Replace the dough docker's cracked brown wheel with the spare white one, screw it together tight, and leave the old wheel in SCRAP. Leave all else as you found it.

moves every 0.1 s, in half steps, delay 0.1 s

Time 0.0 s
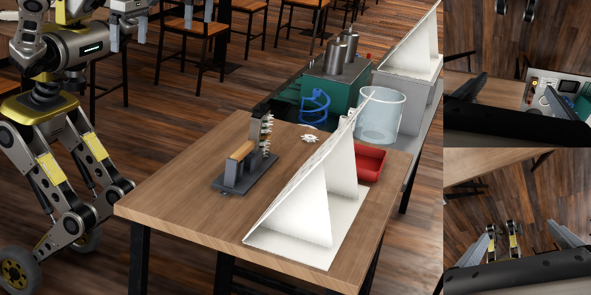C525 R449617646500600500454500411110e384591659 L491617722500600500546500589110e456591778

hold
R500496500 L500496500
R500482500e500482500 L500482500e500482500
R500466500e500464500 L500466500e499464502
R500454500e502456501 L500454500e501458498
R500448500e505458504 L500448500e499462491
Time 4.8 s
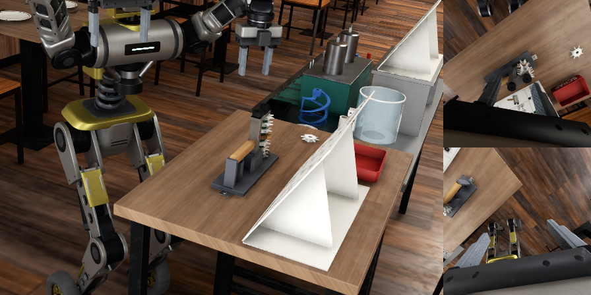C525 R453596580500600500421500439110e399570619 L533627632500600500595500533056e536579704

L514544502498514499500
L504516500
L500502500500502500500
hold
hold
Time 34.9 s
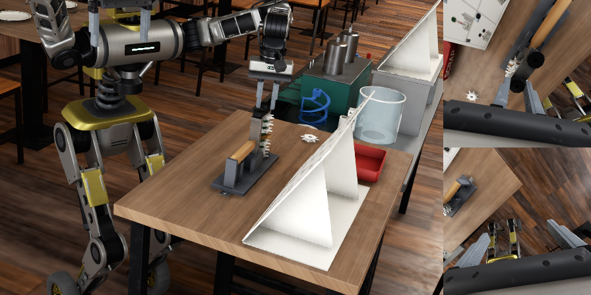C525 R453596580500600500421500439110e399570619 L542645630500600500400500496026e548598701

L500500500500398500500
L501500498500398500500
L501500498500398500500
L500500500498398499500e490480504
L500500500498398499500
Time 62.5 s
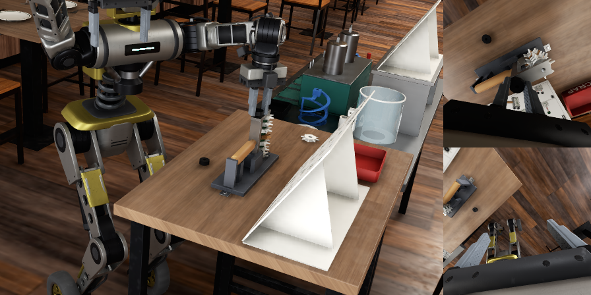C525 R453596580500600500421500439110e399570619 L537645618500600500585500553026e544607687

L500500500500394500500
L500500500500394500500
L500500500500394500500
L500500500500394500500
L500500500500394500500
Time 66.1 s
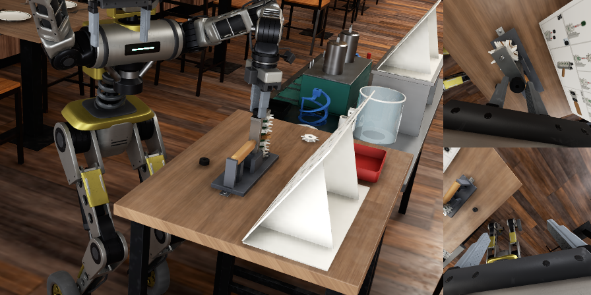C525 R453596580500600500421500439110e399570619 L537645618500600500532500405033e540596689

L500500500500606500500
L500500500500606500500
L501500498500606500500e501506498
L500500500500606500500
L500500500498606499500
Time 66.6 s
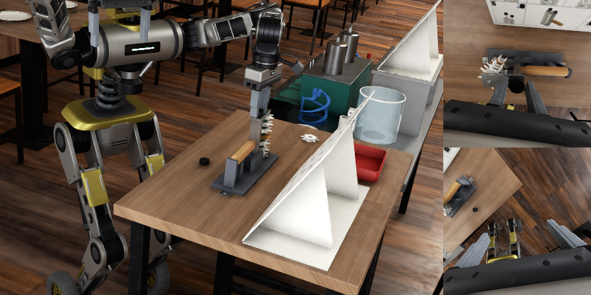C525 R453596580500600500421500439110e399570619 L537645617500600500437500422033e541599689

L500500500498606499500
L500500500500606500500
L500500500500606500500
L500500500500606500500
L500500500500606500500
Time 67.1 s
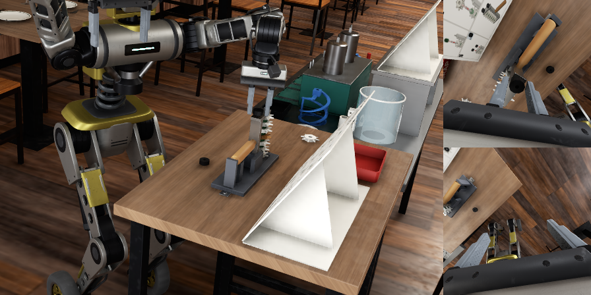C525 R453596580500600500421500439110e399570619 L537645618499600500401500512033e542602689

L500502500501606498500
L500500500500606500500
L500500500500606500500
L500500500500604500500e501502503
L500500500500604500500
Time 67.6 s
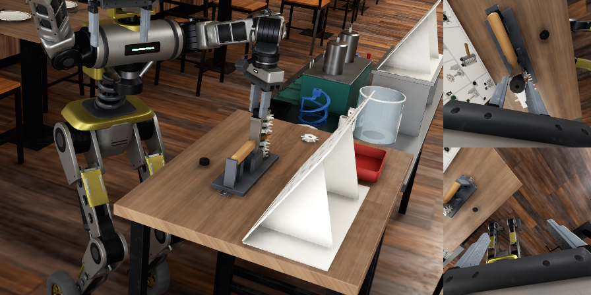C525 R453596580500600500421500439110e399570619 L537645618500600500457500590033e543605688

L500498500500606500500
L500502500500606500500
L500500500500606500500
L500500500500606500500
L500500500500606500500
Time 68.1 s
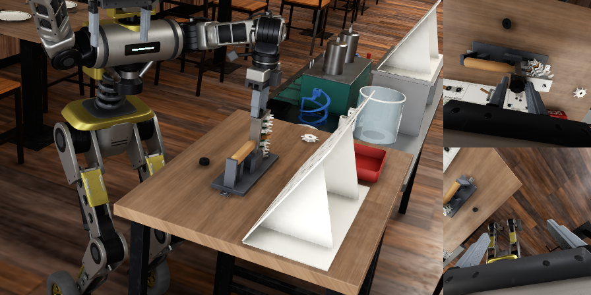C525 R453596580500600500421500439110e399570619 L537645618500600500553500584033e544607688

L500500500500606500500
L500500500500598500500
L500500500500562500500
hold
hold
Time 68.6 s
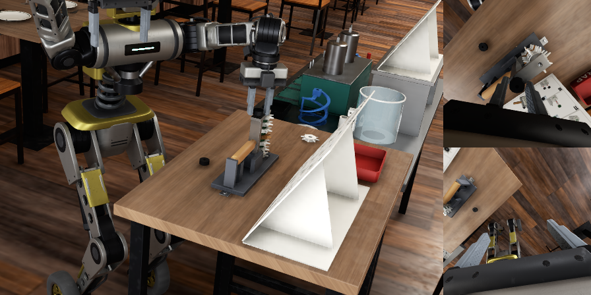C525 R453596580500600500421500439110e399570619 L537645618500600500597500522033e544608687

L500502500500500500481
hold
hold
hold
L500500500500492500500
L500500500500456500500
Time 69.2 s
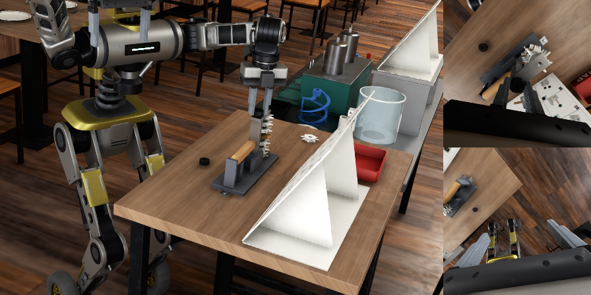C525 R453596580500600500421500439110e399570619 L537645618500600500598500522026e544608687

L500500500500418500500e498490504
L500500500500402500500
L500500500500398500500
L500500500500398500500
L500500500500398500500
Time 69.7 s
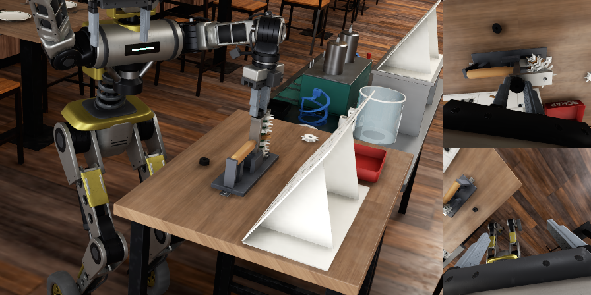C525 R453596580500600500421500439110e399570619 L537645618500600500559500581026e544607688

L500500500500398500500
L500500500500398500500
L500500500500398500500
L500500500500396500500e497488503
L500500500500396500500
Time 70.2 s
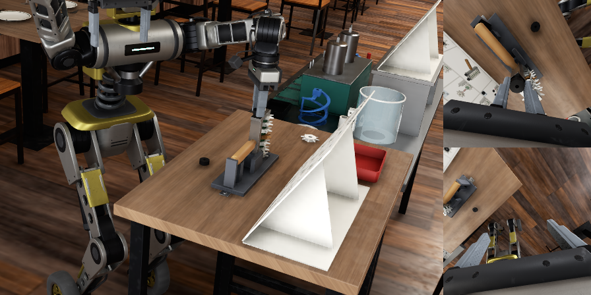C525 R453596580500600500421500439110e399570619 L537645618500600500467500594026e543605688

L500500500500398500500
L500500500500398500500
L500500500499398502500
L500500500499398502500
L500500500500398500500
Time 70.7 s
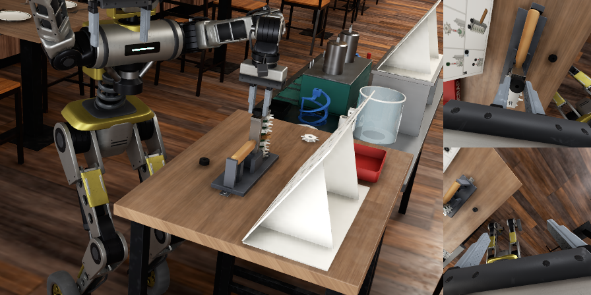C525 R453596580500600500421500439110e399570619 L537645618500600500403500525026e543603688

L500500500500398500500e495486502
L500500500499398502500
L500500500499398502500
L500500500500398500500
L500500500500398500500
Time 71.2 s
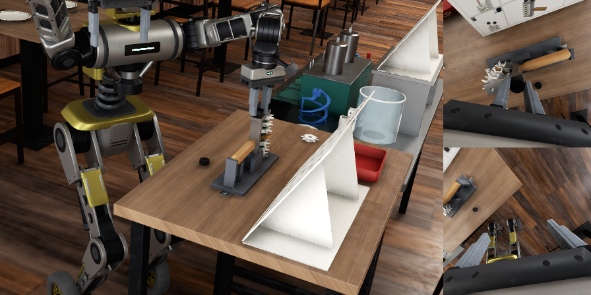C525 R453596580500600500421500439110e399570619 L537645618500600500425500434026e541600689

L500500500499396502500
L500500500499396502500
L500500500500398500500e492484503
L500500500500398500500
L500500500500406500500
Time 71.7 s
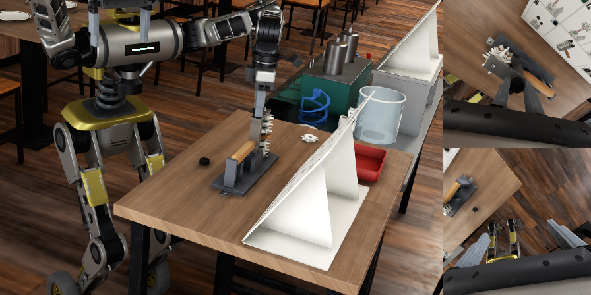C525 R453596580500600500421500439110e399570619 L537645618500600500512500401026e540597689

L500498500500442500500
L500494500500480500500
L500492500
L500494500500500500500
hold
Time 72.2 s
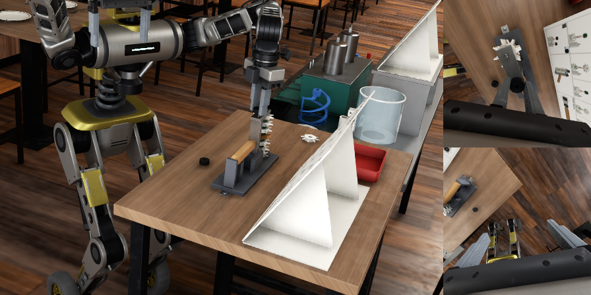C525 R453596580500600500421500439110e399570619 L537644618500600500555500416026e539595690

hold
hold
L500488500
L502476501500502500500
L518460510500512500500
L538454523500522500500
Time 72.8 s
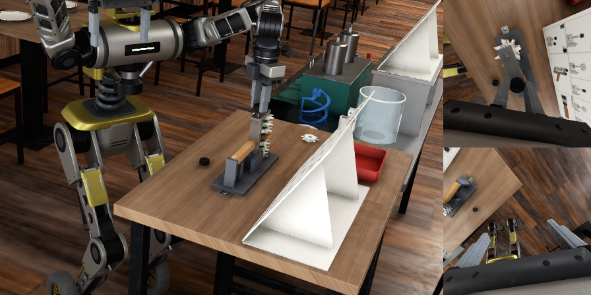C525 R453596580500600500421500439110e399570619 L537641618500600500554500416026e538594689

L570478540500526500500
L595512553500528500500
L608534558500532500500
L602546556500532500500
L584568548500534500500
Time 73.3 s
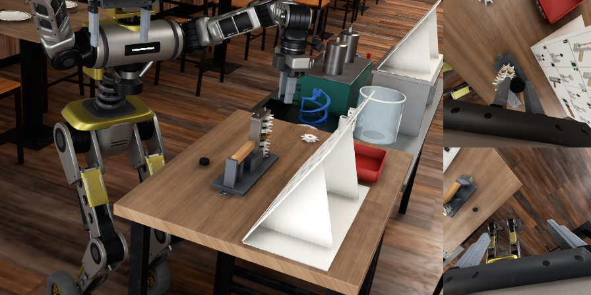C525 R453596580500600500421500439110e399570619 L558639629499600500531500405026e546596699

L563594535501536498500
L535614519501534498500e527544522
L512622507500532500500e521544513
L502618501500528500500
L502608501498524499500
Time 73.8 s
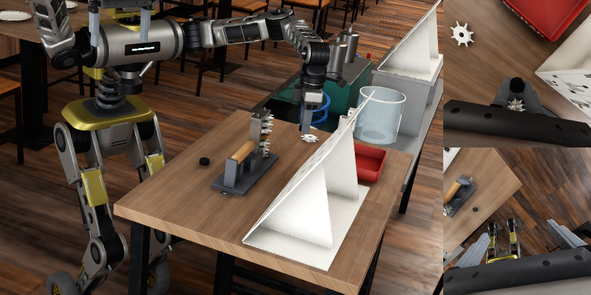C525 R453596580500600500421500439110e399570619 L572665637499600500500500400026e555608707

L500578500498514499500
L500548500
L498522499
L500510500500500500500
hold
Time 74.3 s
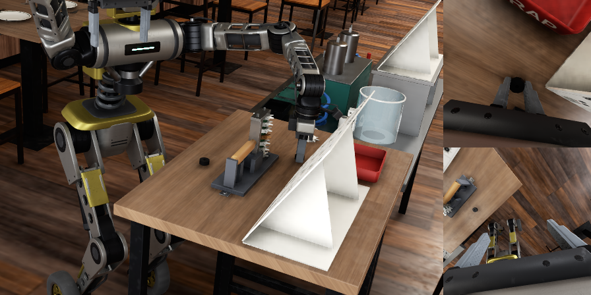C525 R453596580500600500421500439110e399570619 L572684637500600500488500401025e557616707

L500504500500500500516
hold
hold
hold
hold
hold
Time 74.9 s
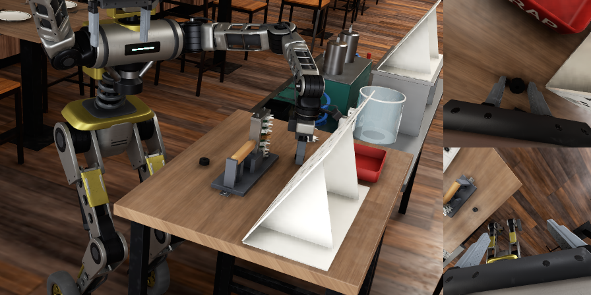C525 R453596580500600500421500439110e399570619 L572684637500600500488500401041e557617707

L500478500
L500452500500508500504
L500422500500534500500
L500400500500562500500
L500386500500576500500
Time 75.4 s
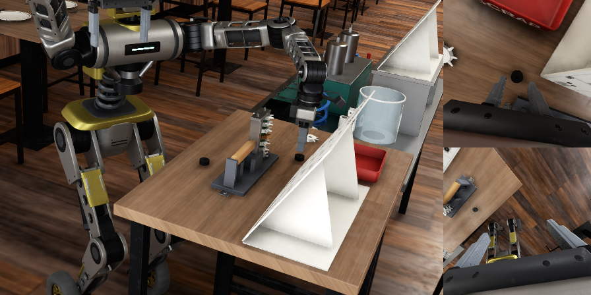C525 R453596580500600500421500439110e399570619 L572672637500600499471499404041e557613708

L498384499500582500500
L487388495501590498500
L471398488501596498500
L443426476502598501500e472466473
L419456466502598501500
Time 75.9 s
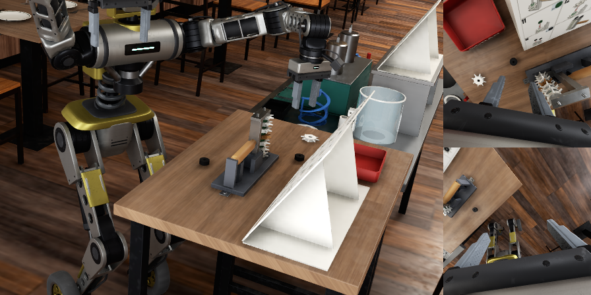C525 R453596580500600500421500439110e399570619 L565640634500600500406499467045e551600704

L402484459500594500500
L399500457500584500500
L413508464500566500500
L435506473500548500500
L465504485499526502500
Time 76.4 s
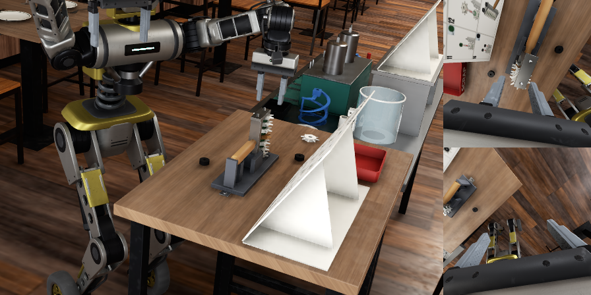C525 R453596580500600500421500439110e399570619 L543639625500600500406500533045e546599696

L487502495499510502500
hold
L498500499500500500500
hold
hold
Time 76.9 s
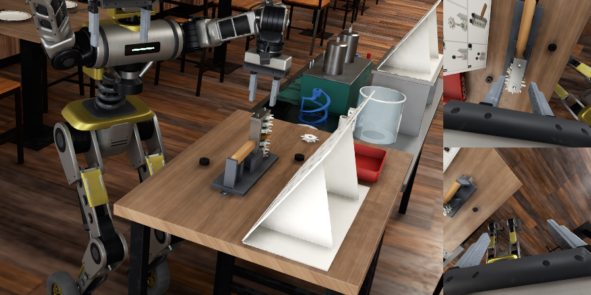C525 R453596580500600500421500439110e399570619 L539639624500600500409500541045e545599694

L502518501500496500500
L502534501500494500500
L502540501
L502534501
L500524500
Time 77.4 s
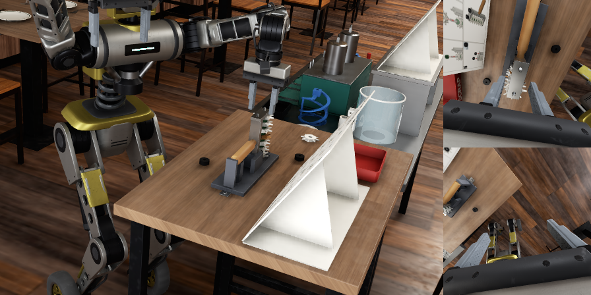C525 R453596580500600500421500439110e399570619 L540646624500600500408500539045e547602695

L500510500
hold
L500500500
L500500500500500500468
hold
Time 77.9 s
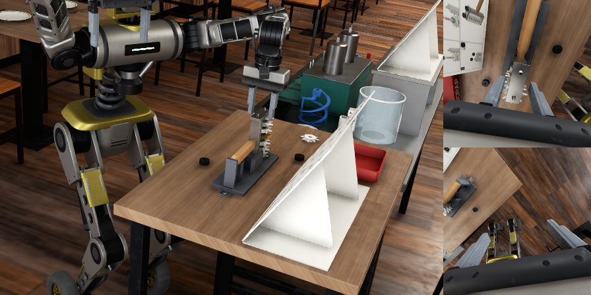C525 R453596580500600500421500439110e399570619 L540648624500600500408500539045e547603695

hold
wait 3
L500490500
L500476500
L500462500
L501454503500496500500
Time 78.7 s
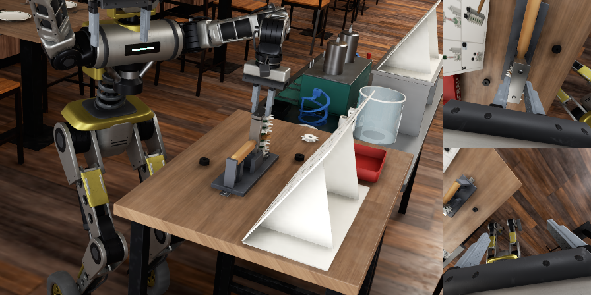C525 R453596580500600500421500439110e399570619 L540646624500600500408500539027e547602695

L509446519500482500500
L520446539500468500500
L535472571500460500500e528480568
L548502596500456500500e543496598
L555528608500454500500e546514608
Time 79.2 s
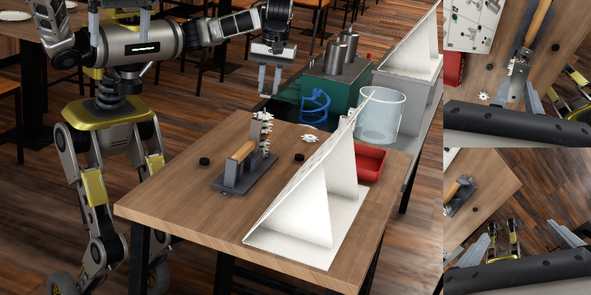C525 R453596580500600500421500439110e399570619 L544634633500600500402500518027e548596703

L551548602502450501500
L539578577502446501500
L526606548502446501500
L512622522502452501500
L504624506500456500500
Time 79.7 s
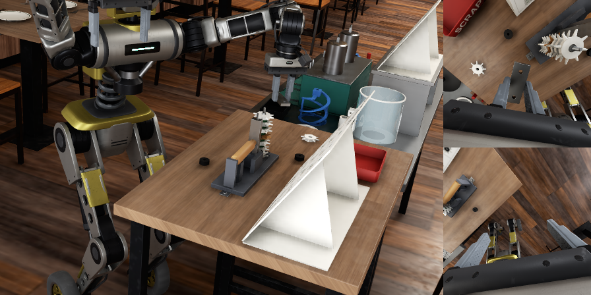C525 R453596580500600500421500439110e399570619 L556651656500600500405500470027e558605727

L499620502500458500500e510536502
L500608500500464500500e507530499
L500578500498478499500e505524498
L500550500e503516497
L500524500
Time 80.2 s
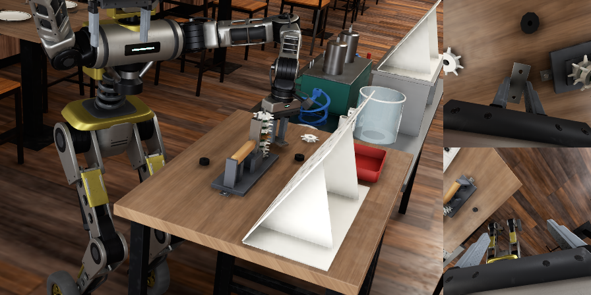C525 R453596580500600500421500439110e399570619 L556681656500600500420500440027e561615728

L500510500
hold
L500502500500500500519
hold
hold
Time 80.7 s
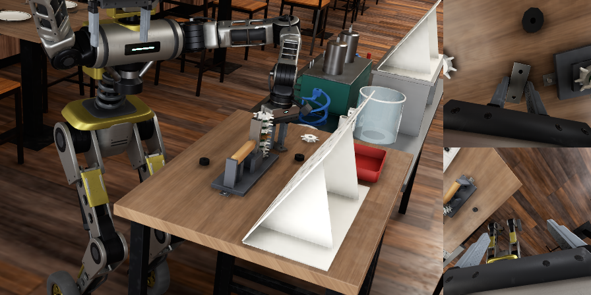C525 R453596580500600500421500439110e399570619 L556685657500600500421500439045e561616727

hold
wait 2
L500480500
L500456500500504500526
L500426500500514500500
L500404500500522500500
